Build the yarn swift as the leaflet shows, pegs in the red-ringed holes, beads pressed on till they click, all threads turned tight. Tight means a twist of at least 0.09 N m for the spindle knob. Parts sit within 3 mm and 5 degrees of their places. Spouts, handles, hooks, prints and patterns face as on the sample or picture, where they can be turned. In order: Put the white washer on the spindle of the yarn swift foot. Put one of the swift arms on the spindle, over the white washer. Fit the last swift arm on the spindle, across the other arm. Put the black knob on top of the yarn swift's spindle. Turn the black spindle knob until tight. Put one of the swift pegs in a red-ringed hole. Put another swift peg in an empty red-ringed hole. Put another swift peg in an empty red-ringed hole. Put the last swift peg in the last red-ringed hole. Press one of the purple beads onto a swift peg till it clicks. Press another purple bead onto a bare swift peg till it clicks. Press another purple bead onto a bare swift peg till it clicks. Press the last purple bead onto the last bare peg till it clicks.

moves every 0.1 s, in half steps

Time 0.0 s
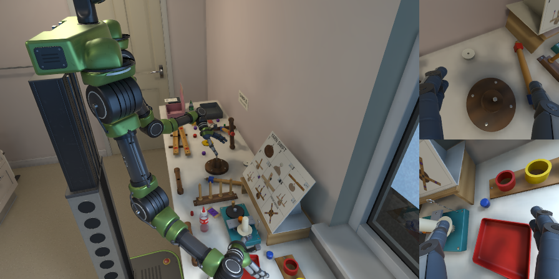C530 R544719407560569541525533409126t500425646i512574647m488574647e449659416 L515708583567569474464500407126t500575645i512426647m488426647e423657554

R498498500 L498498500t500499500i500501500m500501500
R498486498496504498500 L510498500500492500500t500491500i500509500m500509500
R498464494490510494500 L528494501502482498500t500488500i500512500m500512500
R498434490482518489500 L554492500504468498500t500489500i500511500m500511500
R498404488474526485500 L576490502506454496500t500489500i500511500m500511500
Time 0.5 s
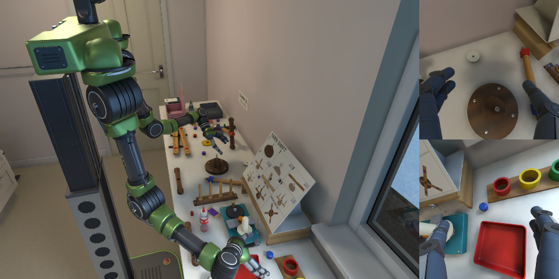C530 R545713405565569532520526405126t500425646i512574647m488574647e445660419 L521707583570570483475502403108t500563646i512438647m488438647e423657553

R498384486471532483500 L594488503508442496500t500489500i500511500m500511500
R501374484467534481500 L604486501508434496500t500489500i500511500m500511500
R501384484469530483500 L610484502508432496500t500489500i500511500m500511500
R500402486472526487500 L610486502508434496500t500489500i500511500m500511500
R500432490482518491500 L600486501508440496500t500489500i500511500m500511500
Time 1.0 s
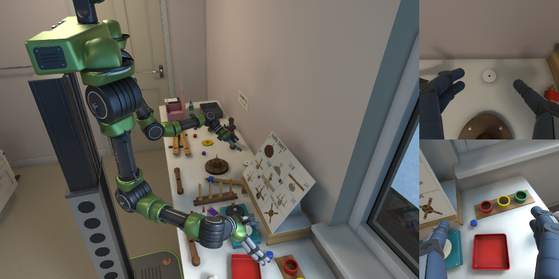C530 R545689402576565502501503400126t500425646i512574647m488574647e432661429 L543705585570569520520508402075t500547646i512455647m488455647e425657548

R500462496 L582488501508450496500t500496500i500503500m500503500
L556490500506466498500t500484498i500512499m500512499
L528492499t500497500i500503500m500503500
L510496498502492498500t500485497i500513498m500513498
L500496500t500505500i500498500m500498500
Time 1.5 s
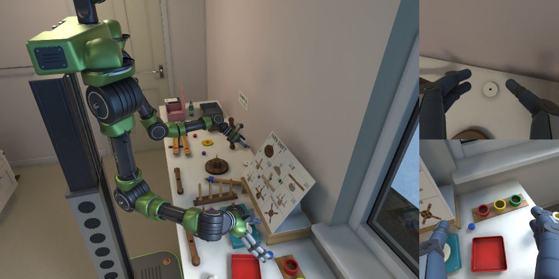C530 R545687401577564499498500400126t500425646i512574647m488574647e430661430 L553704585565567535539511408050t500533645i512466646m488466646e431656546

hold
Lt500508501
hold
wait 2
L496498500
hold
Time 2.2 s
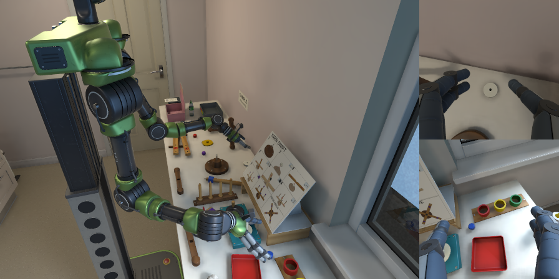C530 R545687401577564499498500400126t500425646i512574647m488574647e430661430 L552704585566567536539511408062t500540645i512461646m488461646e430656546

hold
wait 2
R498504500 L498504498
R498518500e500518500 L498518498e502516502
R498536500e500536500 L498536500e504534502
R498554500e500550500 L498554500e504548502
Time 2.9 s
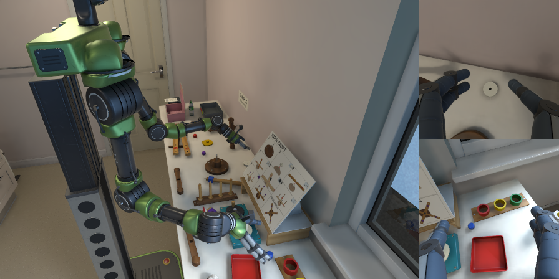C530 R545689401577564499498500400126t500425646i512574647m488574647e430663430 L552707585566567535539511408062t500540645i512461646m488461646e430658546

R498560500e500554500 L498560500e504552502
R498558500e500554500 L498556500e504552502
R498554500e500554500 L498552500e502552502
R498542498e500554500 L498542500e502552500
R498526498e502542500 Le502540500
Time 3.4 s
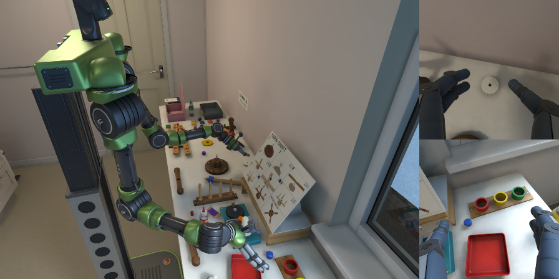C530 R545701401577564499498500400126t500425646i512574647m488574647e430674430 L552719585566567535539511408062t500540645i512461646m488461646e430669546

hold
hold
hold
hold
L504524504
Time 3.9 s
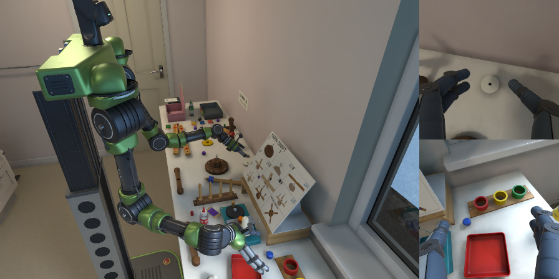C530 R545703401577564499498500400126t500425646i512574647m488574647e430677430 L552720585566567536539511408062t500540645i512461646m488461646e430672546

L514548508498500500500
L522568513
L524572515
L522564513500500502500
L516548511
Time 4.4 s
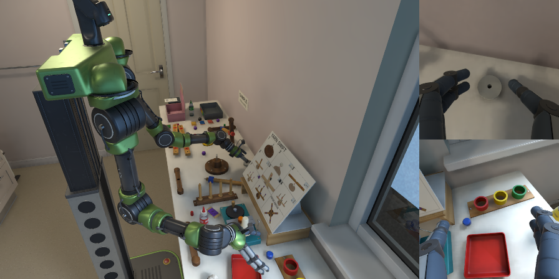C530 R546703401577564499498500400126t500425646i512574647m488574647e430677430 L557733588565567535539510408062t500540645i512461646m488461646e437669550

R496498500 L508528506
hold
hold
hold
hold
hold
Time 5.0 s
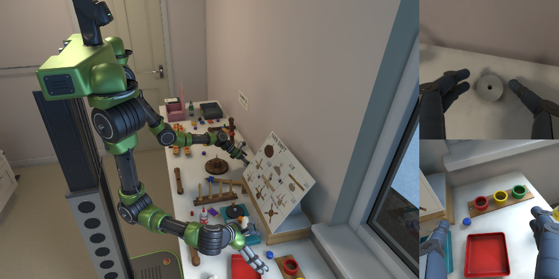C530 R545703401577564499498500400126t500425646i512574647m488574647e430677430 L558736588565567535539510408062t500540645i512461646m488461646e440667551

L500504500
L502508498500500498500
L502512498
L500512498
L498512500
